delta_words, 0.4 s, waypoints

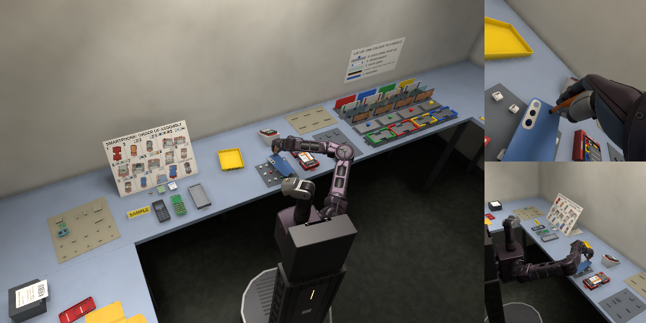R 194 1370 1417, -3 98 19, -43 -18 88, 0, tips 12 33 104, 21 45 106, 5 45 105, -9 36 47, -18 35 43. Base. Camera 2276, 1 72 70, 100 -1 0

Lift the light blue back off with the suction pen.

R left 84 down 3 near 50 tipaway 0 close 1t501508498i498494498m500495498r500500500l500500500 B500500500
